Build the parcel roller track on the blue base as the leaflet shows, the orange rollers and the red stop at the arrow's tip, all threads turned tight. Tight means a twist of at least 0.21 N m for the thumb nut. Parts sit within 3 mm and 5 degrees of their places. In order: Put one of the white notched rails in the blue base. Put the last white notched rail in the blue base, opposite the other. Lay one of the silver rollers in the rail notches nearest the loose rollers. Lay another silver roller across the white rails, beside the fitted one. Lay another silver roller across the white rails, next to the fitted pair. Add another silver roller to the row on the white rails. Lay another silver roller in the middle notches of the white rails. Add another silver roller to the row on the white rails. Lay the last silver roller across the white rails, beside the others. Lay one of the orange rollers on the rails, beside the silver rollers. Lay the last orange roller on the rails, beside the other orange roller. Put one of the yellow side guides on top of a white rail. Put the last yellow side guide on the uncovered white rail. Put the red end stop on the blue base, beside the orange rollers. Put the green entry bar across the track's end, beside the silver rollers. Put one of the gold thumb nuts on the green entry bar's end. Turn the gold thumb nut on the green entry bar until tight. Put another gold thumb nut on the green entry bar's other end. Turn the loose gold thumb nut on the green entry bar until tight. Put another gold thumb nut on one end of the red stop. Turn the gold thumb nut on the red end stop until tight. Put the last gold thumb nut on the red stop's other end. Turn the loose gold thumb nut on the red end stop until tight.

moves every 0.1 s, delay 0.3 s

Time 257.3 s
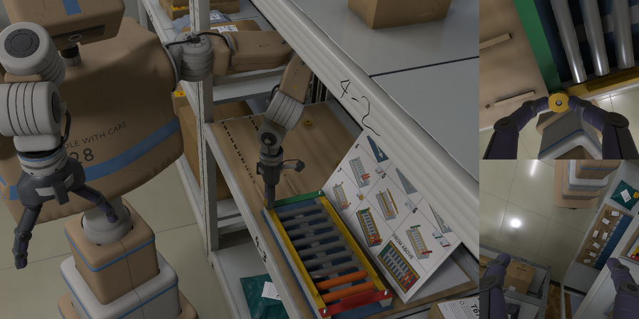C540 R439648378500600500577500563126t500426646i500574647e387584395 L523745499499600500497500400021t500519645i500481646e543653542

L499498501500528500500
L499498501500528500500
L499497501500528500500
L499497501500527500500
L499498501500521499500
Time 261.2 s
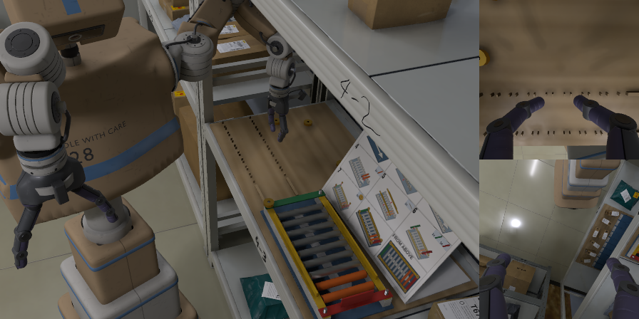C540 R439648378500600500577500563126t500426646i500574647e387584396 L531741578499600500546500411039t500528646i500472646e490638589

L502504544501479499500
L502502536501483500500
L501501529501486500500
L501501520501490499500
L499500513501494499500
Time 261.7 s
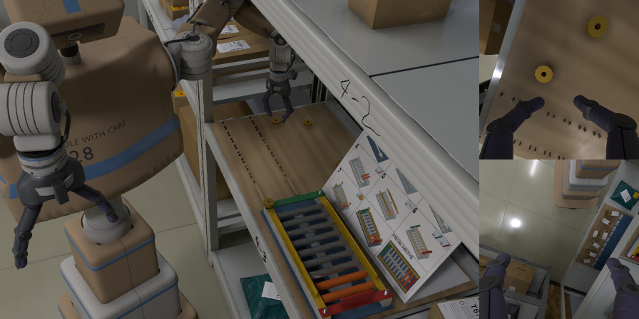C540 R439648378500600500577500563126t500426646i500574647e387584395 L533744603500600500578500438039t500528646i500472646e491642589

L499499506
L499499502500499500500
hold
hold
hold
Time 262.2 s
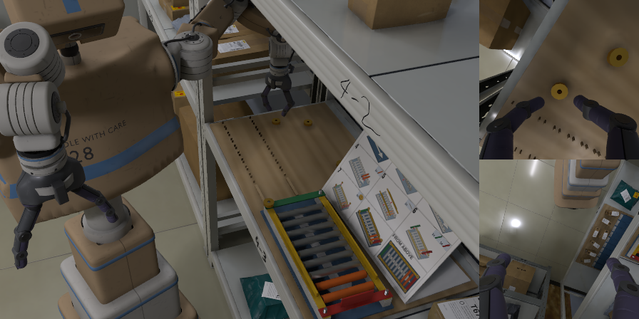C540 R439648378500600500577500563126t500426646i500574647e387584395 L533745610500600500584500446039t500528646i500472646e492644589

hold
L499505499
L499512499
L499517499
L499519499
L499515500
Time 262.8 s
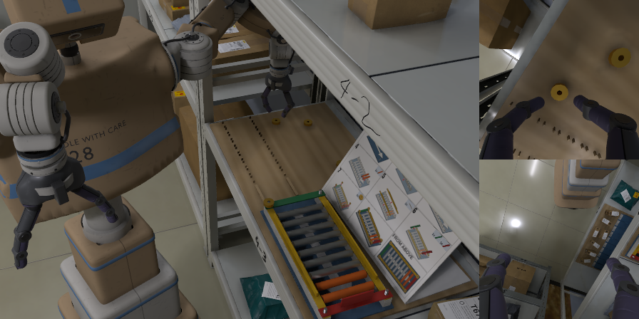C540 R439648378500600500577500563126t500426646i500574647e387584395 L533748609500600500584500446039t500528646i500472646e493645588

L498509500501499500500
hold
L499499500
hold
hold
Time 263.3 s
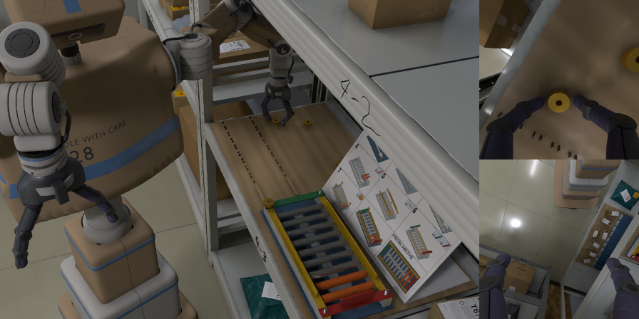C540 R439648378500600500577500563126t500426646i500574647e387584395 L533755609500600501585500447039t500528646i500472646e495650588

Lt500496500i500505500
hold
Lt500496500i500505500
Lt500496500i500505500
Lt500496500i500505500
Lt500496500i500501500
Lt500498500i500504499
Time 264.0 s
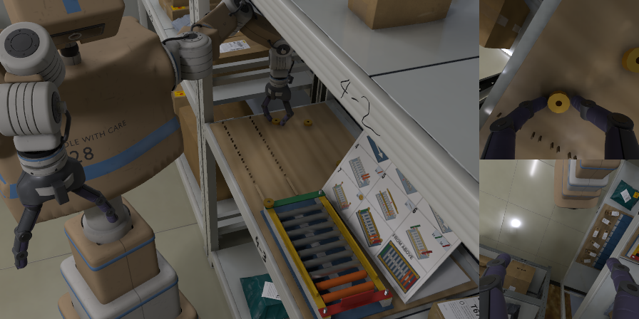C540 R439648378500600500577500563126t500426646i500574647e387584395 L533755609500600501585500447029t500523646i500478647e495650588

Lt500494498i500510497
Lt500491496i500516494
Lt500490496i500516494
Lt500489496i500517494
hold
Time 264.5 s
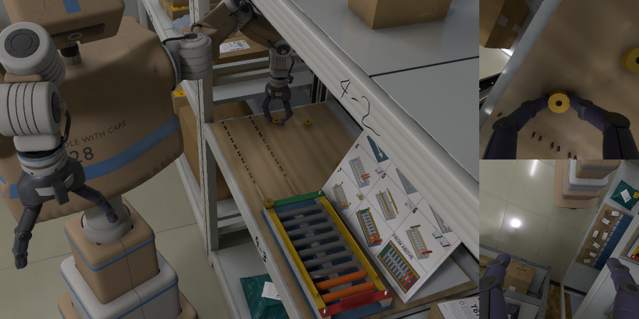C540 R439648378500600500577500563126t500426646i500574647e387584395 L533755609500600501585500447024t500521646i500480646e495650588

hold
L499493500i500516495e499500501
L499486499e496496502
L499480495500497500500
L501478490500492500500
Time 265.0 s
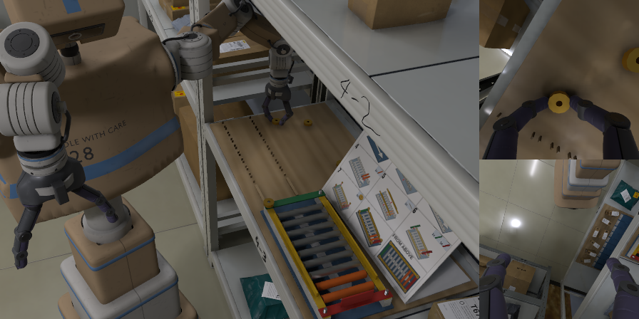C540 R439648378500600500577500563126t500426646i500574647e387584395 L533754609500600501585500447024t500520645i500480646e495650588

L504482481499482500500
L506488473499472500500
L509492467500467500500
L510493464500464500500
L510494462500463500500
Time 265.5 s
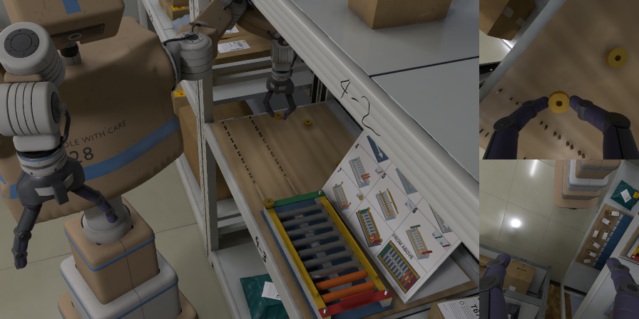C540 R439648378500600500578500563126t500426646i500574647e387584395 L535746602500600500595500470024t500520645i500480646e491646589

L509494462499462500500e509503497
L509494463499462500500e514497496
L509494465499463500500e517493495
L509495466500463500500e518496494
L508495467500463500500e518497493
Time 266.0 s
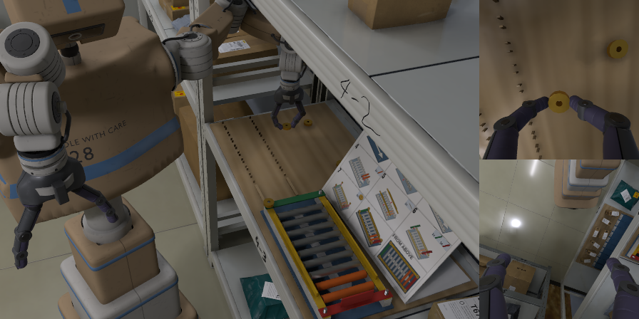C540 R439648378500600500578500563126t500426646i500574647e387584395 L541743582500600501594500535024t500520645i500480646e494648588

L508494467499463500500e519498493
L508494466499462500500e521497492
L510493461499462500500e525495488
L512493456499462500500e530494483
L511494457500463500500
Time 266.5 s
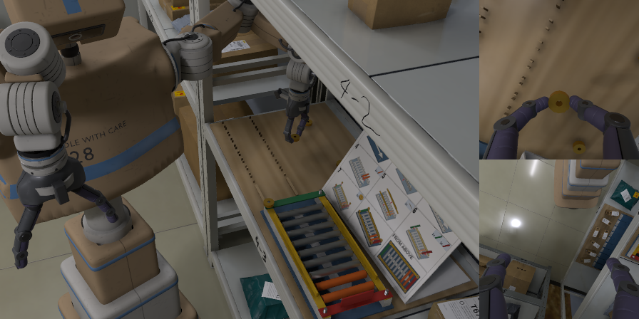C540 R439648378500600500577500563126t500426646i500574647e387584395 L546741565500600501551500586024t500520645i500480646e504646585

L510494460500463500500
L509494463499463500500
L509495463499463500500
L509496463500463500500
L510496463500463500500
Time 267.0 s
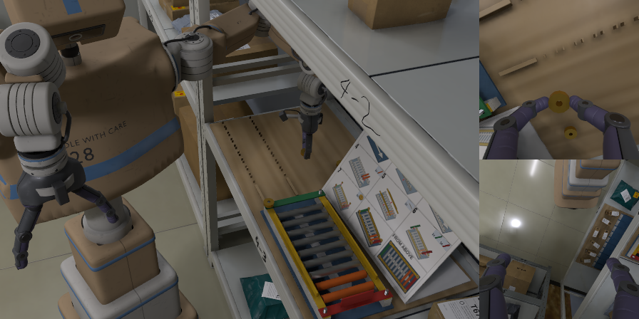C540 R439648378500600500577500563126t500426646i500574647e387584395 L553739543500600500486500599024t500520645i500480646e519646576

L509497465499465500500
L508498467499466499500
L506499474500470499500
L504500480500475500500
L503501484499482500500
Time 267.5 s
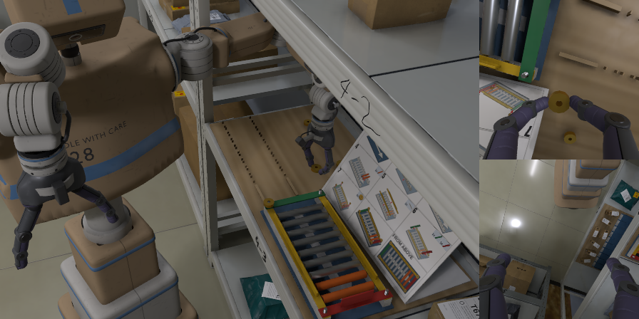C540 R439648378500600500577500563126t500426646i500574647e387584395 L559738524500600500429500570024t500520645i500480646e531647564

L502502486499488500500
L501504490500494500500
L500505494
L500502498500500499500
hold
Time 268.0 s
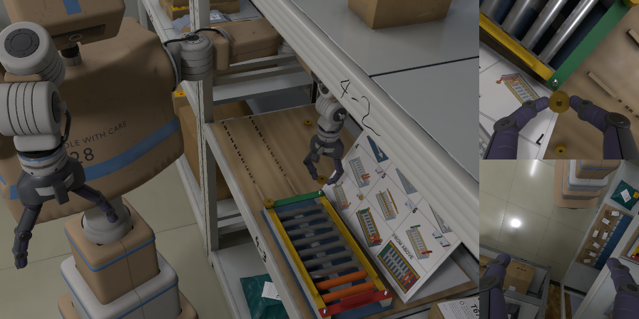C540 R439648378500600500577500563126t500426646i500574647e387584395 L561740515499600500411500546024t500520645i500480646e536648556

hold
hold
hold
L497499498
L496499496
L496499495
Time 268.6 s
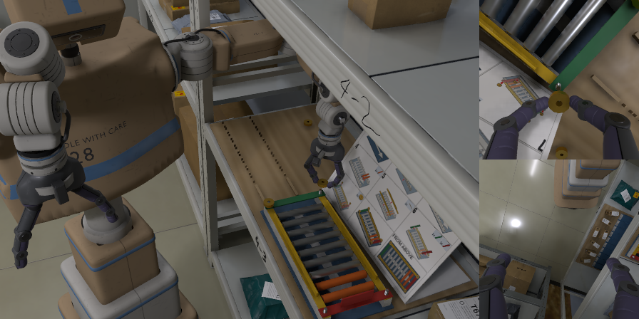C540 R439648378500600500577500563126t500426646i500574647e387584395 L561741515500600500411500546024t500520645i500480646e536648556

L496498495
L496498495
L496499495500499500500
hold
L498499499
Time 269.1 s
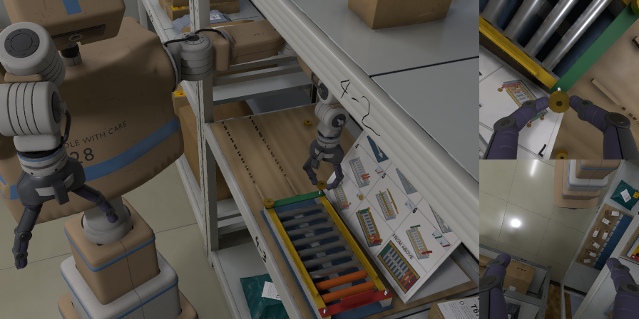C540 R439648378500600500577500563126t500426646i500574647e387584395 L560741513500600500411500546024t500520645i500480646e537648555

L499500500
L499502500
L499503500
L498503501
L498502500
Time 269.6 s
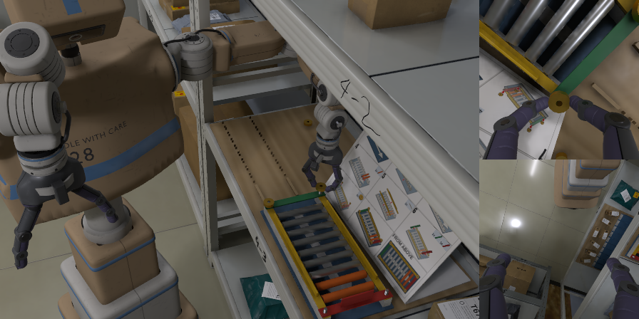C540 R439648378500600500577500563126t500426646i500574647e387584395 L560742511500600500411500545024t500520645i500480646e538648554

L498502500
hold
hold
L499499500500524500500
L499499500500548500500
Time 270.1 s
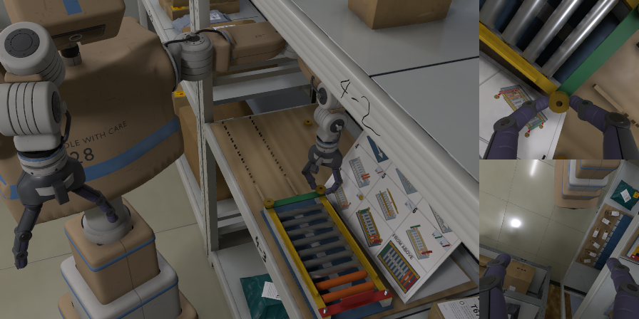C540 R439648378500600500577500563126t500426646i500574647e387584395 L560744512500600500411500545024t500520645i500480646e538649553

L498499500500560500500
L498499500500560500500
L499499500500559500500
L499499500500559500500
L499499500500560499500
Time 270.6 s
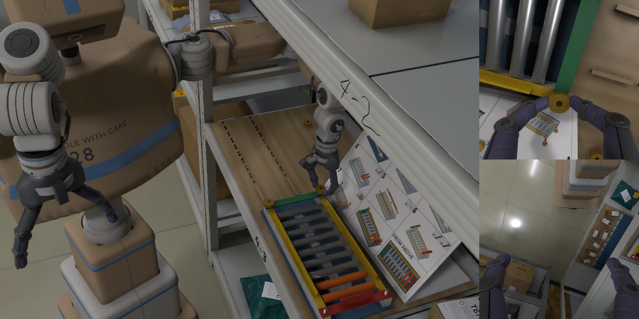C540 R439648378500600500577500563126t500426646i500574647e387584395 L560744512500600500457500590023t500520645i500481646e538649553

L499499500500559499500
L499499500500560499500
L499499500501560500500
L499499500501560500500
L499499500500560500500
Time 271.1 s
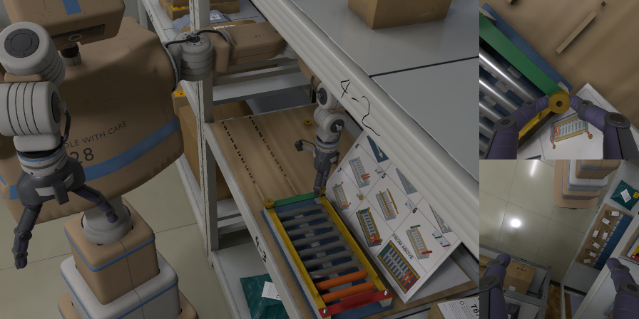C540 R439648378500600500577500563126t500426646i500574647e387584395 L560744512500600500559500581023t500520645i500481646e538649553

L498499500500558500500
L498499500500559499500
L499499499500559499500e502498498
L499499500500560500500
L499499500500559500500
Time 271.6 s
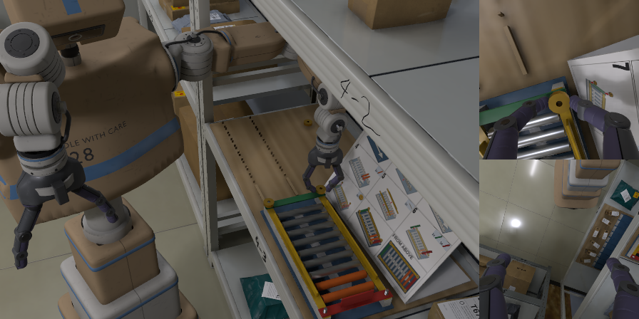C540 R439648378500600500577500563126t500426646i500574647e387584395 L560744512500600500599500486023t500520645i500481646e538649553

L498499500500559500500
L498499500500560500500
L498499500500560500500
L498499500499559500500
L498499500499559500500
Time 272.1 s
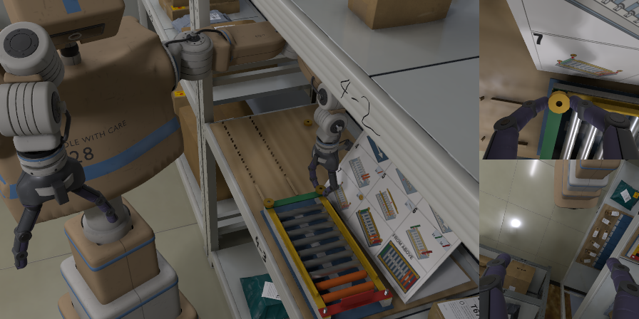C540 R439648378500600500577500563126t500426646i500574647e386584395 L560744512500600500534500406023t500520645i500481646e538649553

L498499500500559500500
L498499500500556500500
L498499500500536500500
L498499500500514500500
hold
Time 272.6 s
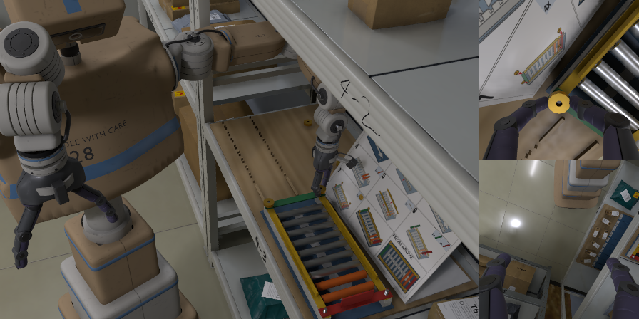C540 R439648378500600500577500563126t500426646i500574647e386584395 L560744512500600500434500425023t500520645i500480646e538649553

hold
L498499500500497500500t500493498i500513496
L498499500500492500500t500498500i500504499
L498499500500472500500t500501500i500499500
L499499500500452500500t500503500i500498500
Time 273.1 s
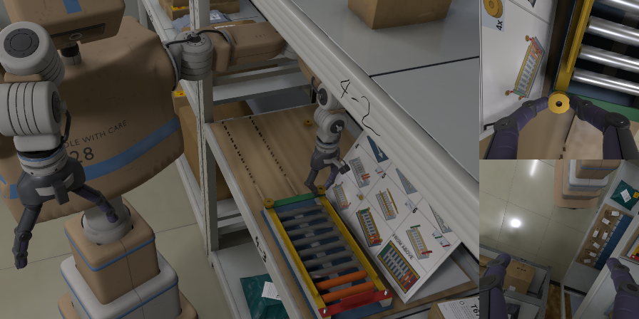C540 R439648378500600500577500563126t500426646i500574647e386584395 L560744512500600500419500441023t500520645i500480646e538649553

L499499500500441500500
L499498500500439500500
L498498501500439500500t500499500
L499498500500438499500t500499500i500499500
L499498500500439499500
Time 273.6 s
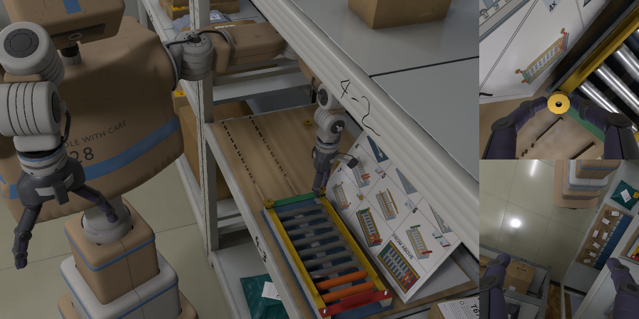C540 R439648378500600500577500563126t500426646i500574647e386584395 L560744511500600500466500406029t500523646i500477647e538649553

L499498500500438500500
L498498501500438500500t500501500
L498499500500438500500
L499498500500438500500t500501500
L499498500500439500500
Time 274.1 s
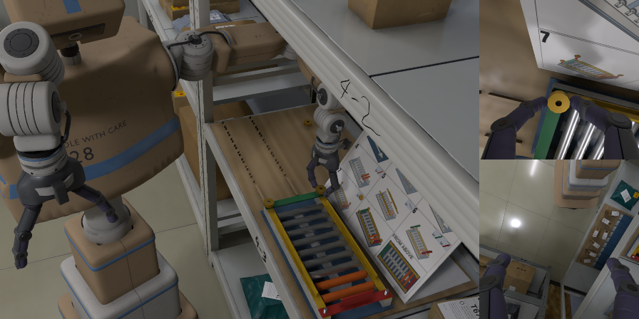C540 R439648378500600500577500563126t500426646i500574647e386584395 L560744512500600500577500436029t500523646i500477647e538649553

L499498500500440500500
L499498500500439500500
L499498500500438500500
L498499500500439500500
L498499500500439500500
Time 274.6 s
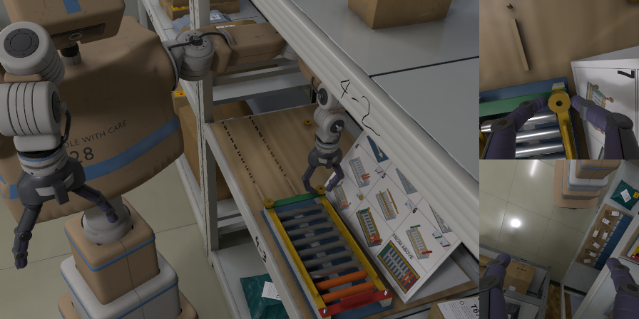C540 R439648378500600500577500563126t500426646i500574647e386584395 L560744512500600500591500541031t500524646i500477647e538650553

L499498500500439500500t500501500e502498498
L499498501500439500500
L499498500500439500500
L498498500500439500500
L498498500500439500500
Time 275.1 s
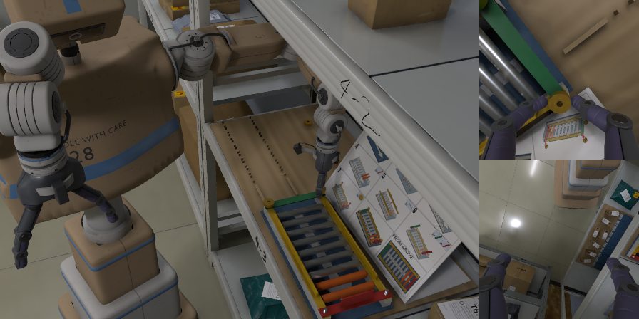C540 R439648378500600500577500563126t500426646i500574647e386583395 L560744512500600500504500600031t500524646i500477647e538649553

L498498500500440500500
L499498500500439500500
L499498500500439499500
L498498501500443499500
L498498500500464500500
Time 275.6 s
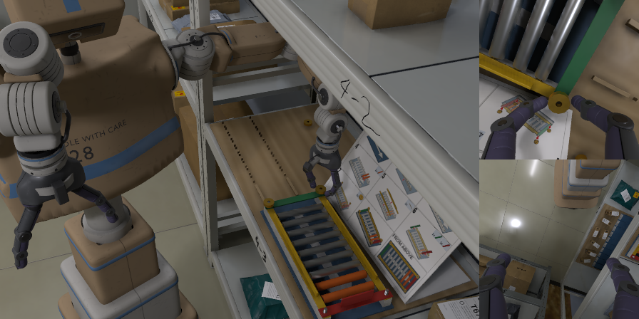C540 R439648378500600500577500563126t500426646i500574647e386584395 L560744511499600500412499548032t500525646i500477647e538650553

L499499500500486500500
hold
hold
L498498501500502500500t500496500i500504500
L498498501500507500500
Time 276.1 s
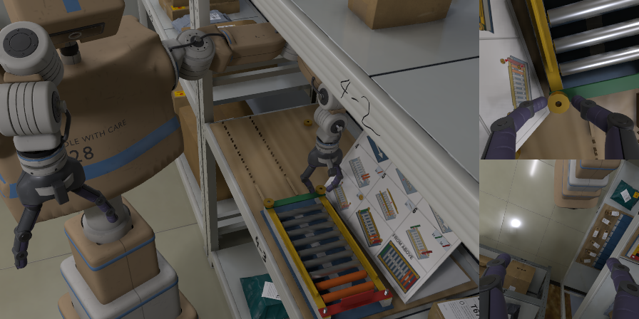C540 R439648378500600500577500563126t500426646i500574647e386584395 L560744511500600500401500484032t500525646i500477647e538650553

L498498500500527500500t500498500i500501499
L499498500500548500500t500496499i500509497
L499498500500558500500t500490496i500518493
L498498500500560500500t500485494i500525490
L498498500500560500500i500523491
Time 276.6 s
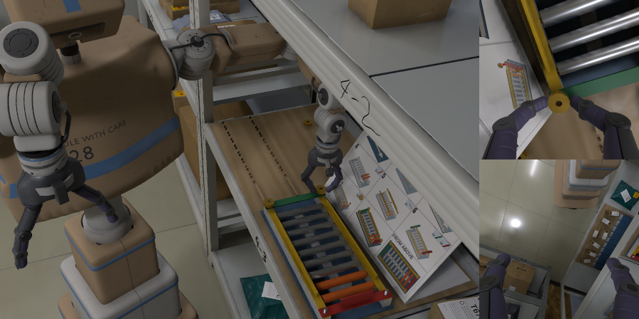C540 R439648378500600500577500563126t500426646i500574647e386584395 L560744512500600500401500512027t500522646i500478647e538650553

L498498501500560500500t500485495
L498498501500562500500t500486495i500521492
L498498501500562500500i500520492
L498498500500561500500t500488496i500519493
L498498500500561500500t500489496i500518493
